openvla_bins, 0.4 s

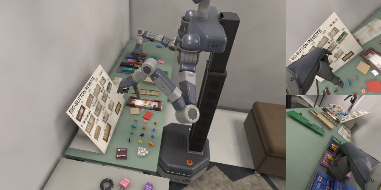R -32 -291 1761, -5 86 51, -19 50 -85, 0, tips 18 35 106, 19 55 108, 6 45 64, -10 42 58, -22 41 52. L -81 -6 1127, -4 78 63, 96 21 -20, 72, tips 15 12 123, 15 -106 124, 6 -44 74, -10 -40 66, -22 -39 60. Base. Camera 915, 3 -77 -63

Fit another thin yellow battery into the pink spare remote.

128 132 131 128 130 128 1 128 125 129 128 131 130 128 128 128 128 128 128 128 128 128 128 128 128 128 128 128 191 128 128 128 128 128 128 128 128 128 128 128 128 128 128 128 128 128 128
